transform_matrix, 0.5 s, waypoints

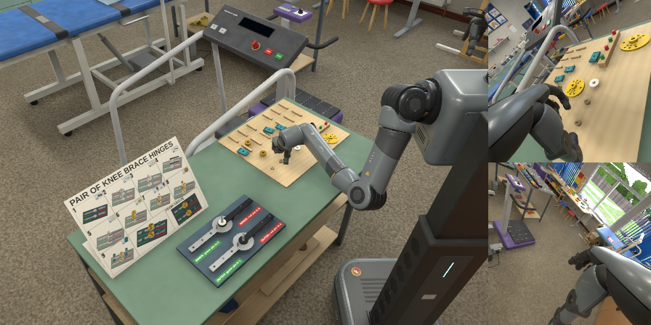R 472 -154 476, 0 -1 -100, 94 -34 0, 96, tips 17 -13 122, 29 106 123, 6 107 125, -18 107 121. L 329 506 55, 0 0 -100, -98 -19 0, 27, tips 17 -17 108, 27 -76 109, 6 -44 75, -13 -40 66. Base. Camera -823 680 1142, 72 -1 -70, -1 -100 0
right matrix: 0.344 0.939 -0.004 0.472 0.939 -0.345 -0.008 -0.154 -0.009 -0.001 -1.000 0.476; gripper: 0.096; thumb: 0.017 -0.013 0.122; index: 0.029 0.106 0.123; middle: 0.006 0.107 0.125; ring: -0.018 0.107 0.121
left matrix: 0.192 -0.981 0.002 0.329 -0.981 -0.191 0.005 0.506 -0.004 -0.003 -1.000 0.055; gripper: 0.027; thumb: 0.017 -0.017 0.108; index: 0.027 -0.076 0.109; middle: 0.006 -0.044 0.075; ring: -0.013 -0.040 0.066
base: 0.000 0.000 0.000

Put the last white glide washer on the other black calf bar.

right matrix: 0.344 0.939 -0.004 0.472 0.939 -0.344 -0.008 -0.154 -0.009 -0.001 -1.000 0.476
left matrix: 0.101 -0.995 0.008 0.417 -0.995 -0.101 0.005 0.441 -0.004 -0.008 -1.000 0.041; thumb: 0.017 -0.016 0.108; index: 0.026 -0.076 0.109; ring: -0.013 -0.040 0.067
